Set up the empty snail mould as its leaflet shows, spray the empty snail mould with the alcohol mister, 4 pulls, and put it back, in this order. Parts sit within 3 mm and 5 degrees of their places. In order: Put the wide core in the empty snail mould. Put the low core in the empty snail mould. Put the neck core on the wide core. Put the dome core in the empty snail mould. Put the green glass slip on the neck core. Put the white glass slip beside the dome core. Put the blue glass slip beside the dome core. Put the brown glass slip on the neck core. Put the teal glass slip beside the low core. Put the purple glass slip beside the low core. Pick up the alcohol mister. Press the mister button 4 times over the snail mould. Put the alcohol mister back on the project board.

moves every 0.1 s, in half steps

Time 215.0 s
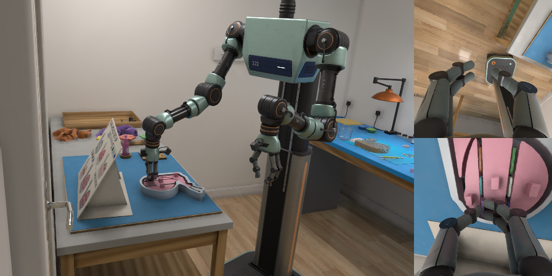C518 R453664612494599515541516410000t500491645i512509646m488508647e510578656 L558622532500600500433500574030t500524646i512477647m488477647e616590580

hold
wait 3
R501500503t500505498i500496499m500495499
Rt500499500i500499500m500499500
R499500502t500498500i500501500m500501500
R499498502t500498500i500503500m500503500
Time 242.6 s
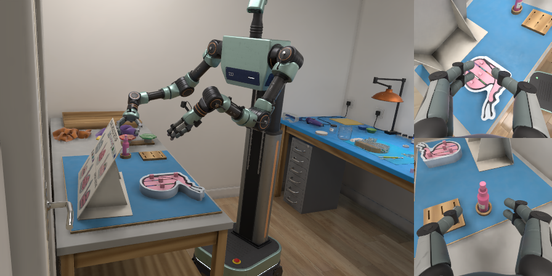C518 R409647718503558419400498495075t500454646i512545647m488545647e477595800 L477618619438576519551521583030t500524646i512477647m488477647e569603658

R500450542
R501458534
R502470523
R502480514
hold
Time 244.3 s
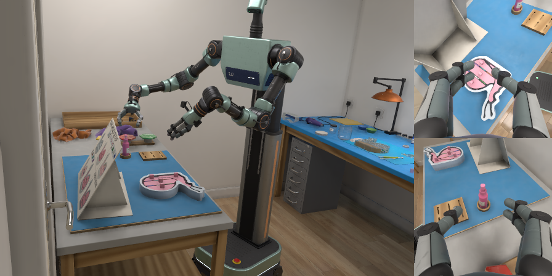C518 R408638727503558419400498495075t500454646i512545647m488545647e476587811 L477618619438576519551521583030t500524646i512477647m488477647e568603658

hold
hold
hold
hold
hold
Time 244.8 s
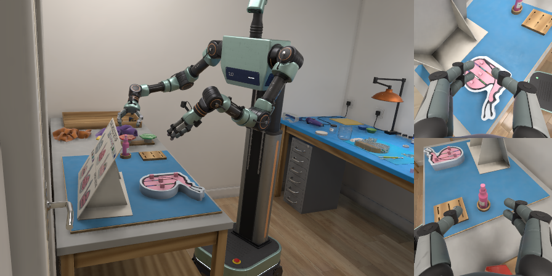C518 R408638727503558419400498495075t500454646i512545647m488545647e476587811 L477618619438576519551521583030t500524646i512477647m488477647e568603658

done
